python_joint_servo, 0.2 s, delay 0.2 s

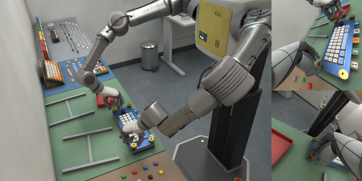R joints 78 30 -115 49 -41 82 31, 595 -149 71, 1 -1 -100, -97 22 -1, 30, tips 15 27 134, 26 73 136, 7 74 135, -11 44 71. L joints 81 51 -126 102 -5 -19 105, 597 134 71, 0 1 -100, -73 68 0, 31, tips 15 -27 134, 26 -74 135, 7 -74 135, -11 -43 71. Torso joints 841. Base. Camera 826 830 854, -29 -77 -57, -92 39 -7
right.servo_j([1.356, 0.520, -2.012, 0.862, -0.711, 1.430, 0.542])
right.gripper.move(0.030)
right.move_thumb(0.015, 0.027, 0.134)
right.move_index(0.026, 0.073, 0.136)
right.move_middle(0.007, 0.074, 0.135)
right.move_ring(-0.011, 0.044, 0.071)
left.servo_j([1.405, 0.882, -2.198, 1.786, -0.084, -0.333, 1.841])
left.gripper.move(0.031)
left.move_thumb(0.015, -0.027, 0.134)
left.move_index(0.026, -0.074, 0.135)
left.move_middle(0.007, -0.074, 0.135)
left.move_ring(-0.011, -0.043, 0.071)
torso.move(0.841)
base.move(0.000, 0.000, 0.000)

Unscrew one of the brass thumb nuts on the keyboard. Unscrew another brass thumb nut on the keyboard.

right.servo_j([1.266, 0.778, -1.913, 1.189, -0.532, 0.898, 1.181])
right.move_thumb(0.014, 0.027, 0.134)
left.servo_j([1.340, 0.816, -2.071, 1.371, -0.307, 0.557, 1.313])
left.move_index(0.026, -0.073, 0.135)
left.move_ring(-0.011, -0.044, 0.071)
torso.move(0.844)
